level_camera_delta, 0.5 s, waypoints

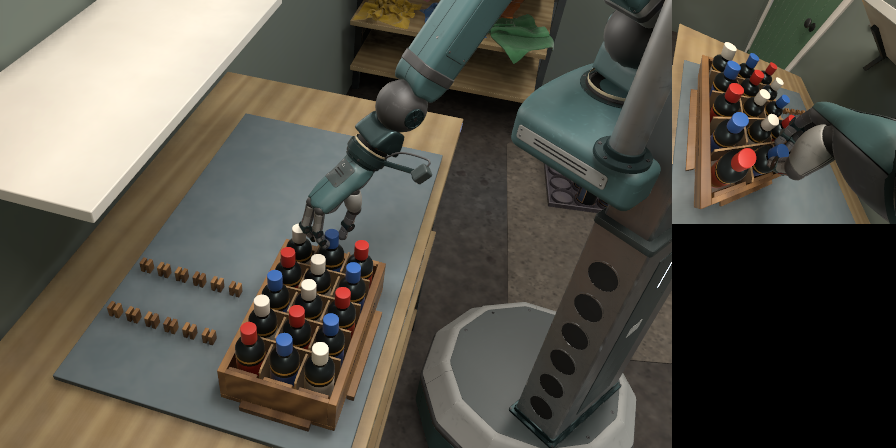R 22 738 751, 0 100 0, -89 0 -45, 17, tips 15 29 124, 21 62 125, 4 62 125. Base. Camera 1690, 3 69 73, 100 -4 0

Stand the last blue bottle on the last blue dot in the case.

R498494499500500500485t500506499i500496499m500498499 B500500500
